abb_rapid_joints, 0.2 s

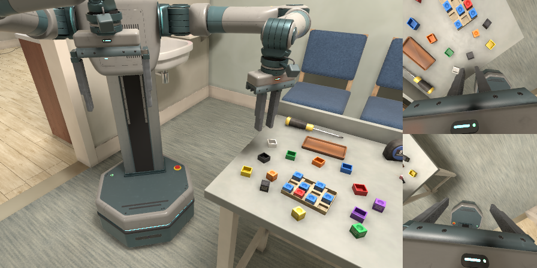R joints 104 11 -86 85 -77 97 -104, 602 29 228, 0 0 -100, 0 -100 0, 128. L joints 96 63 -92 102 94 -93 53, 575 426 111, -1 0 -100, 26 -97 0, 30. Torso joints 640. Camera 1201 121 498, -83 15 -53, 18 98 0
T_ROB_R: MoveAbsJ [103.7,10.8,-86.1,85.3,-77.2,97.4,-104.2], vmax, fine, tool0;
T_ROB_R: g_MoveTo 128.0;
T_ROB_L: MoveAbsJ [96.0,63.4,-92.4,101.9,93.6,-92.8,53.4], vmax, fine, tool0;
T_ROB_L: g_MoveTo 30.2;
Set_torso [639.9];

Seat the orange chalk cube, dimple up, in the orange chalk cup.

T_ROB_L: MoveAbsJ [93.8,56.4,-93.2,90.3,91.6,-89.7,55.7], vmax, fine, tool0;
